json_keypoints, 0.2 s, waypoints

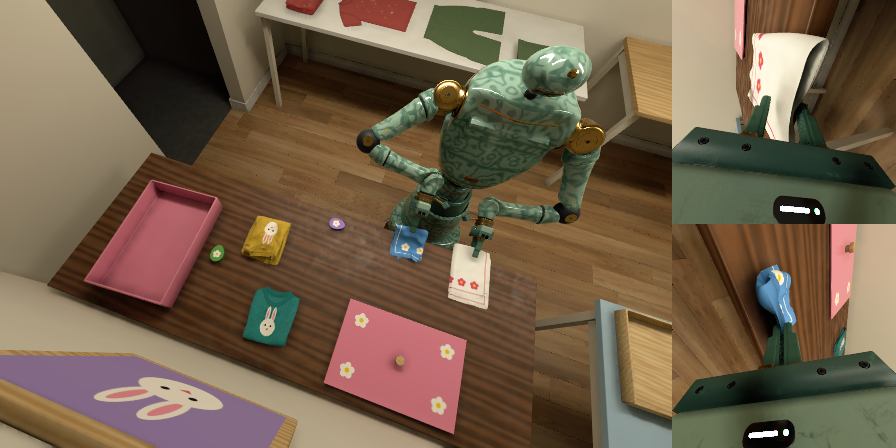R 456 -182 71, 78 0 -62, 62 1 78, 2. L 443 95 7, 91 0 -42, -42 -1 -91, 37. Base. Camera 1025 -368 1124, -41 -10 -90, -33 94 5
{"right": {"points": [361.8, -182.2, 145.8, 448.6, -182.1, 62.2, 462.5, -181.8, 79.6]}, "left": {"points": [334.2, 95.4, 57.5, 431.4, 94.9, -18.5, 455.2, 95.2, 33.3]}, "base": [0.0, 0.0, 0.000]}

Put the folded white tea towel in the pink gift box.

{"right": {"points": [361.8, -182.2, 145.7, 449.3, -182.1, 63.0, 461.8, -181.9, 78.6]}, "left": {"points": [328.8, 94.8, 61.0, 429.9, 94.4, -6.3, 445.8, 94.6, 28.3]}, "base": [0.0, 0.1, 0.000]}
